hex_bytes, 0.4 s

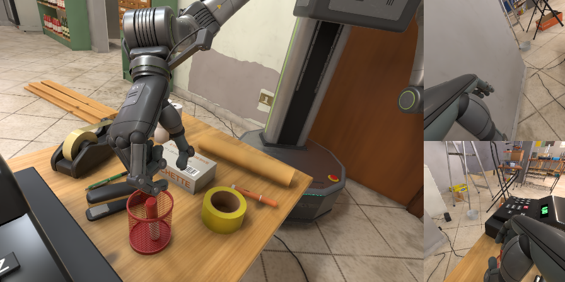R -25 241 275, 47 87 -14, -44 9 -89, 20, tips 20 30 128, 20 82 130, 7 52 88, -12 48 79, -26 47 71. L 787 257 419, 0 100 0, -3 0 100, 114, tips 18 13 147, 25 -124 148, 5 -125 149, -15 -125 145, -33 -123 122. Camera 875, 7 51 86, 99 -14 0

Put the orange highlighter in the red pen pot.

8F457FA477A148A79BD468008008008008008008008008008008008008008008008027FF800800800801000800800800800800800800800800800800800800800800
